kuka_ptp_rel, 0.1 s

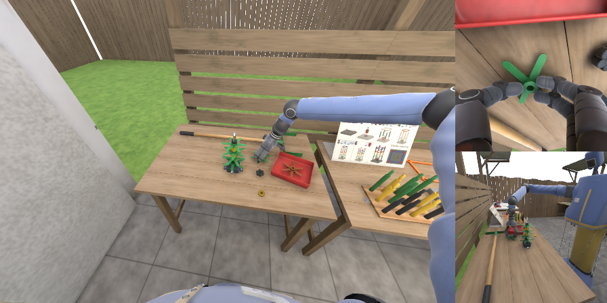R joints 96 43 -113 98 -54 6 2, 816 -191 17, 10 28 -96, -81 58 9, 19, tips 0 -25 158, 15 18 160, -15 15 161. Torso joints 629. Base. Head 1 43. Camera 139 -4 689, 73 2 -69, 2 -100 0

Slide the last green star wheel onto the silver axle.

PTP_REL {A1 0.24, A2 0.10, A3 0.11, A4 0.09, A5 -0.25, A6 0.18, A7 0.04}
GRIP(4.4)
